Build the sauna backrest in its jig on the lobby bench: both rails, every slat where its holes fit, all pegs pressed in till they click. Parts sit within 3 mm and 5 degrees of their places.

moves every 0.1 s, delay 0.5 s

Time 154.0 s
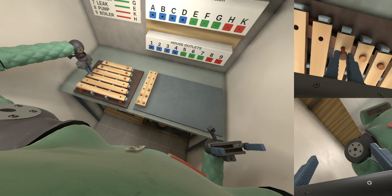C558 R575599266489402483401512492110e547666155 L389671416500600500533500595015e325569319

L500509499
L501502499
L501499499
L501498499
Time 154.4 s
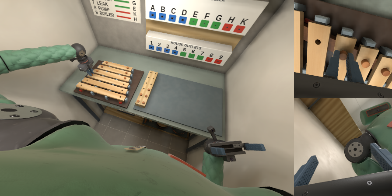C558 R575599266489402483401512492110e546666156 L389677417500600500533500595015e325572320

hold
hold
L501498499500500500516
hold
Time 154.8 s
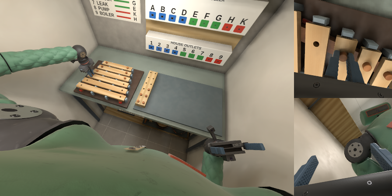C558 R574599267489402483401512492110e546666156 L389678417500600500533500595016e326573320

hold
hold
hold
hold
hold
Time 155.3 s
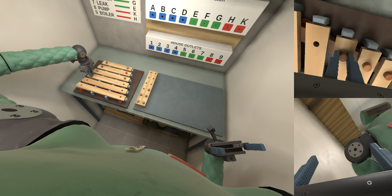C558 R575599266489402483401512492110e547666155 L389678416500600499533501595016e326572320

L500498498
hold
hold
L502493499
L503485498
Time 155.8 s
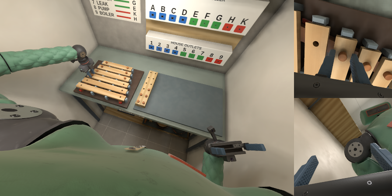C558 R575599266489402483401512492110e547666155 L389678416500600500533500595032e326572320

L515480495
L534480489e503500506
L552485484
L563492481
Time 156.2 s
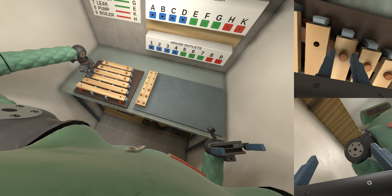C558 R575599266489402483401512492110e547666155 L389678416500600500533500595032e326572320

L568499480
L569500480
L567500479
L569500478
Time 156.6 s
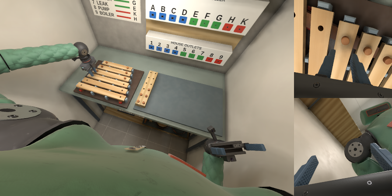C558 R575599266489402483401512492110e547666155 L401670413500600500533500595032e327571321

L569499479
L568499479e531531525
L568500478
L568500480
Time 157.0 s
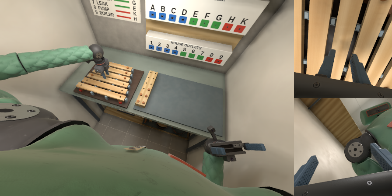C558 R575599266489402483401512492110e546666155 L428671405500600500533500595032e334583329

L569500479
L569500479
L567500480
L567501479
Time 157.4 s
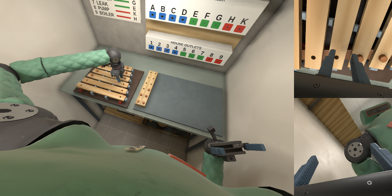C558 R574599266489402483401512492110e546666155 L456671396500600500533500595032e346596339

L557506482
L541514487
L523519492
L509519495
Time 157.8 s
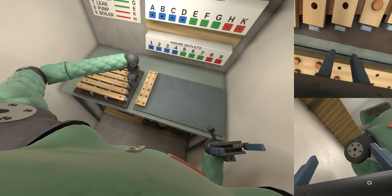C558 R574599266489402483401512492110e546666155 L484672388500600500533500595032e365611349

L502513498
L500506499
hold
hold
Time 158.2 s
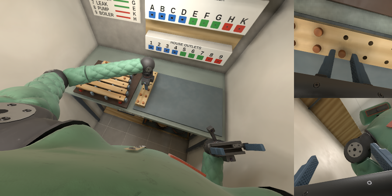C558 R573599266489402483401512492110e545666155 L501677383499600500533500594032e379620353

hold
L501498499500500500468
hold
hold
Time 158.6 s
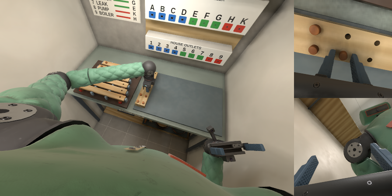C558 R574599266489402483401512492110e545666155 L502681383500600500533500594032e380622352

hold
hold
hold
hold
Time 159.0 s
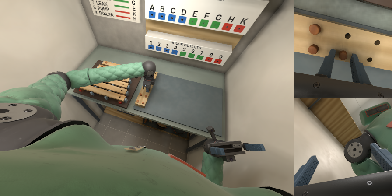C558 R574599266489402483401512492110e545666155 L502681383500600500533500594029e380622352

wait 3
L500494499
L500487499
L501476499e499490507
L501466498
L491461501
L474462505
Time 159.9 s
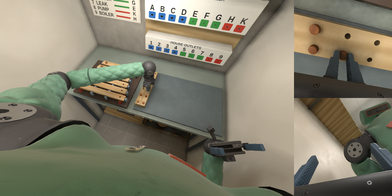C558 R574599266489402483401512492110e545666155 L502681383500600500533500594015e380622352

L455473509
L443486511
L437498512
L436501513
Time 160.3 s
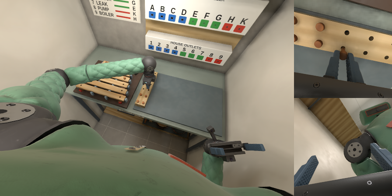C558 R574599266489402483401512492110e545666155 L501669383500600500533500594015e378617355

L439501513
L444502512
L457505509
L474510505
